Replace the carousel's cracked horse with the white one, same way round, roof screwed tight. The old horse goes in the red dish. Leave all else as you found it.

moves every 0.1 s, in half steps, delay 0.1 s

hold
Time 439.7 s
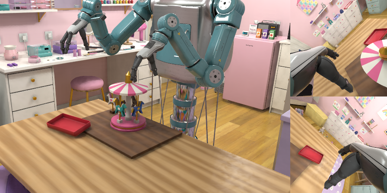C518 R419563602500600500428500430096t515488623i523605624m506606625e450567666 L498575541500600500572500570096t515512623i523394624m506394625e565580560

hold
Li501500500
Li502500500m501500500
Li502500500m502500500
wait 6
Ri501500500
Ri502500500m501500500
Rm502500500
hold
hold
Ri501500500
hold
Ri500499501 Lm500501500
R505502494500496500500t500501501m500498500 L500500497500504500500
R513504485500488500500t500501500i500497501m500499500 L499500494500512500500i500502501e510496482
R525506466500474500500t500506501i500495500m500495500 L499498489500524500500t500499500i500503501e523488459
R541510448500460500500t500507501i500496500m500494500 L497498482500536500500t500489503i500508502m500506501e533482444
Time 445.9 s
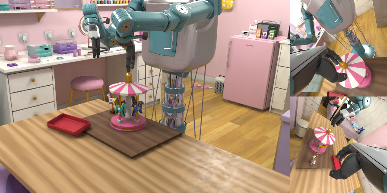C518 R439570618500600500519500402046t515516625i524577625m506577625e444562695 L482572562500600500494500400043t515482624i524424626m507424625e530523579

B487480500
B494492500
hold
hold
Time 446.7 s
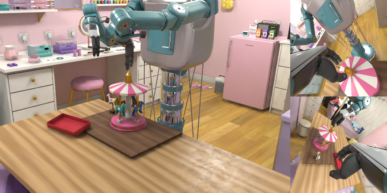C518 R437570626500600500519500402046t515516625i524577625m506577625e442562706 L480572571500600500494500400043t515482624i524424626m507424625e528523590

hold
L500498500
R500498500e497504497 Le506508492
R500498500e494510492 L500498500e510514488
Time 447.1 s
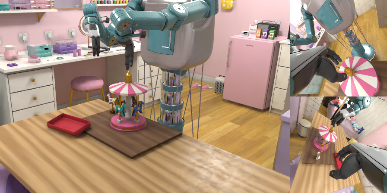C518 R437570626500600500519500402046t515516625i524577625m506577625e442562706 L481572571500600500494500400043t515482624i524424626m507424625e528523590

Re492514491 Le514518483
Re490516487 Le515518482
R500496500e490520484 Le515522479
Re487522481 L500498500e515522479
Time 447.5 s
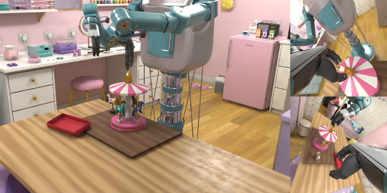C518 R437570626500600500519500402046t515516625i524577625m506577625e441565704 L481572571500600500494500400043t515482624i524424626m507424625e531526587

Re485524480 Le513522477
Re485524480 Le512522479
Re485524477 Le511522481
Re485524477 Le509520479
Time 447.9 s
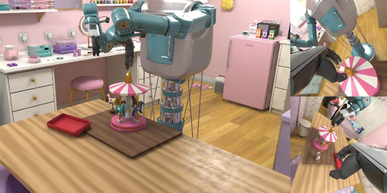C518 R437570626500600500519500402046t515516625i524577625m506577625e438570700 L480572570500600500494500400043t515482624i524424626m507424625e534531582

Re485524477 L500500500e508520481
R500500500e485522477 Le507518482
Re487520479 Le504516485
Re488516480 L500500500e505514488
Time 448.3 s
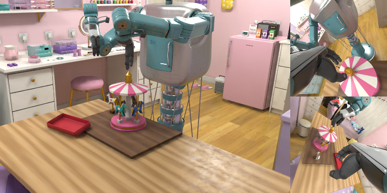C518 R437570626500600500519500402046t515516625i524577625m506577625e435575696 L481572570500600500494500400043t515482624i524424626m507424625e535535578

R500502500e490514484 L500502500e503512490
Re493512486 Le502510491
hold
Re497506495 L500502500e501504496
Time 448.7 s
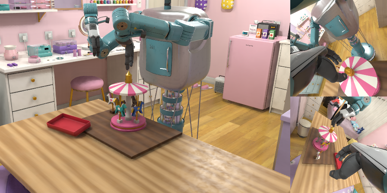C518 R437570626500600500519500402046t515516625i524577625m506577625e432578692 L480572570500600500494500400043t515482624i524424626m507424625e536538576

hold
L500502500
hold
hold
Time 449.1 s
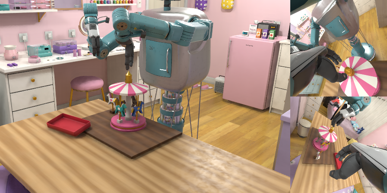C518 R437570626500600500519500402046t515516625i524577625m506577625e432579691 L480572570500600500494500400043t515482624i524424626m507424625e536538576

L500502500
Lt500499500i500501500m500501500
L501512498
L503524497t500498500i500502500e505504497
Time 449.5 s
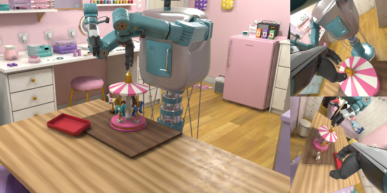C518 R437570626500600500519500402046t515516625i524577625m506577625e432579691 L481572570500600500494500400042t515482624i524425626m506425625e536538576

L503538497t500497500i500502500m500501500e507508495
L503548497t500499500e507518495
L501546498t500497500i500503500m500502500e505520497
L500532497t500499500m500501500
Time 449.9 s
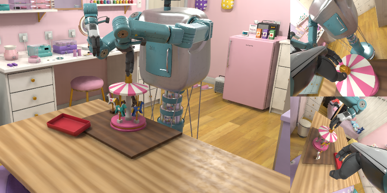C518 R437570626500600500519500402046t515516625i524577625m506577625e432579691 L481581570501600500494500400038t515479624i524427626m506426625e538541575

L500516500t500496500i500506500m500505500
Lt500496500i500506500m500505500
Lt500496500i500506500m500505500
Lt500496500i500507500m500505500
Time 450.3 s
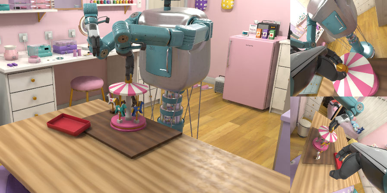C518 R437570626500600500519500402046t515516625i524577625m506577625e432579691 L481584570500600500494500400029t515476624i524433626m506431625e538543575

Lt500496500i500507500m500505500
Lt500496500i500501499m500505500
Lt499500500m500505500
Lt500495499i499507498m500502499
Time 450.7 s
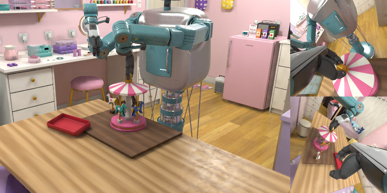C518 R437570626500600500519500402046t515516625i524577625m506577625e432579691 L481584570500600500494500400023t515473625i524435626m506435626e538542575

Lt501489497i499511498m500504498
L500502497500494500500t502483495i498513497m499507496
L500502497500472500500m499508497
L500502497500446500500
L500502497500416500500i498512496m500507497
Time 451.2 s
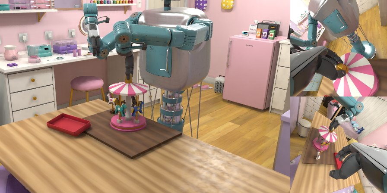C518 R437570626500600500519500402046t515516625i524577625m506577625e432579691 L481584570501600500502500400020t515471624i524437626m506436625e540543574

L500502497500394500500e614510472
L500502497499384502500
L500502497500384503500
L501502496500388503500e593488497
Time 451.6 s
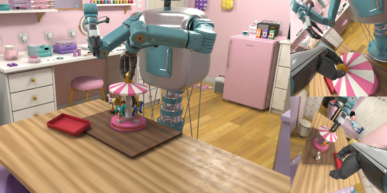C518 R437570626500600500519500402046t515516625i524577625m506577625e432579691 L481584570501600499565498424019t515471624i525437626m506436625e560545568

L501504496502392501500
L501504496502398501500
L501504496500400503500
L501504496499398502500
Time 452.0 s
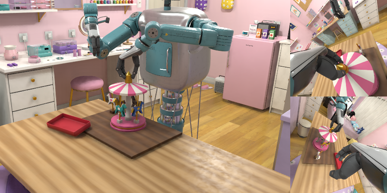C518 R437570626500600500519500402046t515516625i524577625m506577625e432579692 L481584570501600500600499490019t515471624i525437626m506437625e575542568

L503504497500394500500e478502498
L501504496500388500500
L501504496498384499500
L503502497498382499500e405486505
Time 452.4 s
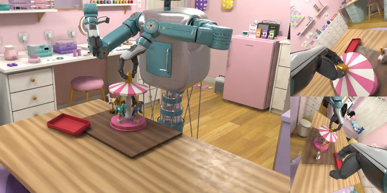C518 R437570626500600500519500402046t515516625i524577625m506577625e432579691 L481584570500600501580499560019t515472624i525438626m506437624e572541568

L503502497498382499500e397482511
L503502497498382499500e399464518
L501502498498384499500e402442528
L501502498498384496500e403430539
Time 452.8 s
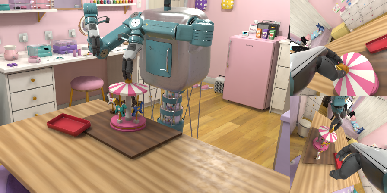C518 R437570626500600500519500402046t515516625i524577625m506577625e432579691 L481584570499600501509499600020t515472624i525438626m506438624e553537570

L503502497498384496500i498510497m500504499e409434547
L503500497498396499500e423448546
L503500500498418499500e445464538
L501500498498448499500e466480526
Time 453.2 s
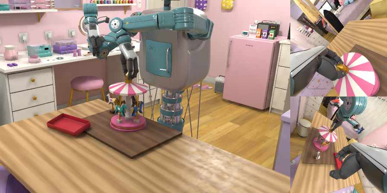C518 R437570626500600500519500402046t515516625i524577625m506577625e432579691 L481584570500600501435500576020t514473624i524439625m506438625e535524579

L501500498500478500500t504482495
hold
L504502498500500500500
hold
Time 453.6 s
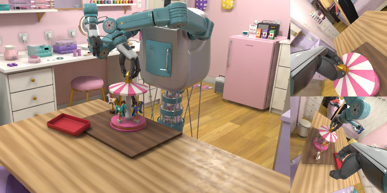C518 R437570626500600500519500402046t515516625i524577625m506577625e432579691 L481583570500600500419500558020t514473624i524439626m506437625e530521582

hold
L501500498500500500500
hold
hold
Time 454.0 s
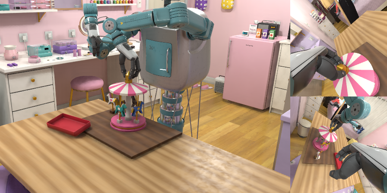C518 R437570626500600500519500402046t515516625i524577625m506577625e432579691 L481583570500600500418500558020t514473624i524439626m506438625e530521582

hold
Lt504484496i498508498
L503502497500504500500t502493498i499503499m500502499e502492501
Lt500501500i500499500m500499500e502492501
L500502497502506501500t500501500
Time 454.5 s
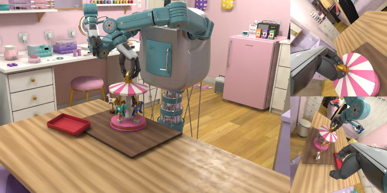C518 R437570626500600500519500402046t515516625i524577625m506577625e432578692 L481583570500600499419500558021t514474624i524439626m506438625e530521582

L500502497503526500500t500501500i500498500m500498500
L500500497500550500500t500501500i500497500m500497500
L500500500500578500500t500503500i500495500m500495500e544476484
L500500500500602500500t501503500i500493500m500495500
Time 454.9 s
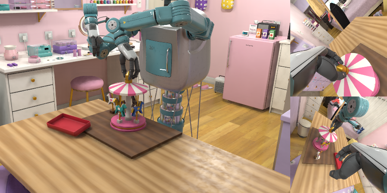C518 R437570626500600500519500402046t515516625i524577625m506577625e432579691 L481584569500600500435500576027t514477625i524436626m506435625e533519581

L500500500500614500500t501502500
L500500500502614501500t501499500e592492470
L502500501502614501500t500498500
L502500501502614501500t500498500
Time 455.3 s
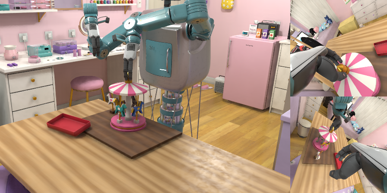C518 R437570626500600500519500402046t515516625i524577625m506577625e432579691 L481584569500600500509500600033t515478625i524430626m506430625e549516575

L500500500502614501500e605522480
L498500499502612501500t500499500
L498498499502604501500
R500500500 L500500500502592501500e552520496
